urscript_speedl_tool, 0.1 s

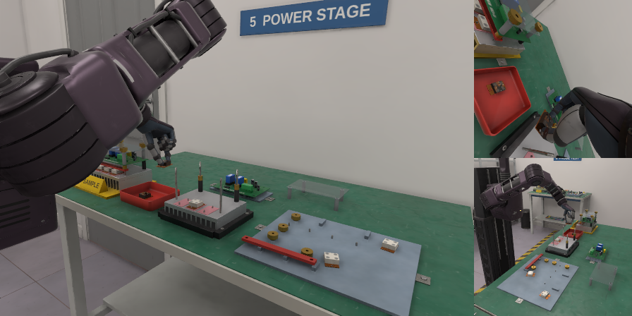R -179 194 750, 35 93 -13, 35 1 94, 10, tips 13 23 104, 13 54 105, 5 36 56, -8 35 51, -18 34 45. Base. Camera 324, 1 24 97, 100 -2 0

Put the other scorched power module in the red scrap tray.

speedl(in_tool([0.162, 0.042, 0.120, -0.15, -0.06, -0.26]), a=5)
rq_move(255)
set_thumb([-0.001, 0.010, 0.000])
set_index([0.000, 0.000, 0.000])
set_middle([0.000, 0.000, 0.000])
set_ring([0.000, 0.000, 0.000])
set_little([0.000, 0.000, 0.000])
set_base([0.000, 0.000, 0.00])
